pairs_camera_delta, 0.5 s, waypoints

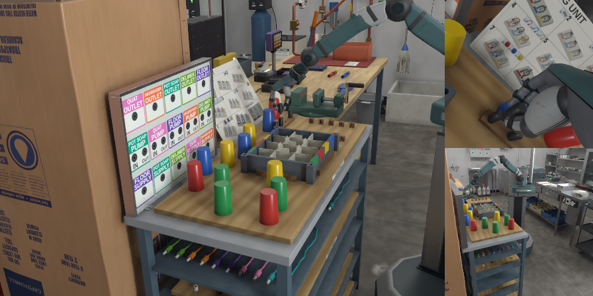R 240 -170 1880, 5 93 37, -92 -11 39, 13, tips 15 34 124, 24 61 125, 6 61 125. Base. Camera 689, -5 -93 -37

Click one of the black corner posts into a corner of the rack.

position x=-26 y=+46 z=-80 rotation rx=-0.7 ry=-7.1 rz=-3.0 grip=-13 thumb thumb_x=+1 thumb_y=+11 thumb_z=-4 index index_x=-1 index_y=-5 index_z=-2 middle middle_x=+0 middle_y=-4 middle_z=-2 | base forward=+0 left=+0 turn_left=+0.0
